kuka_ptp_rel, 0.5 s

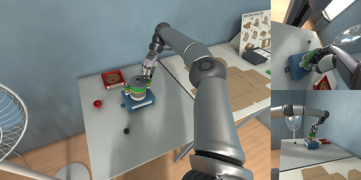R joints 111 38 53 42 -30 -106 -118, 529 -273 171, 0 -1 -100, -50 87 -1, 19, tips 13 23 104, 20 55 105, 5 55 105, -8 34 52. Torso joints 629. Base. Head -22 48. Camera 125 -32 581, 62 -26 -74, -38 -92 0

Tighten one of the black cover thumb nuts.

PTP_REL {A1 20.59, A2 19.97, A3 -11.27, A4 36.45, A5 -13.88, A6 42.23, A7 59.12}
GRIP(4.4)
SET_ring({ring_x 0.0, ring_y 0.0, ring_z -2.9})
